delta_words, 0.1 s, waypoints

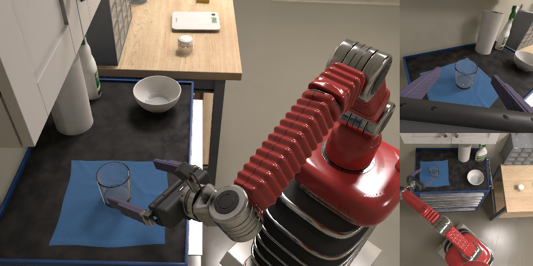R -115 658 521, -72 42 56, 62 1 79, 128. Camera 787, 2 69 72, 100 -3 0

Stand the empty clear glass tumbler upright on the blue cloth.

R right 15 up 28 near 11 cw 1
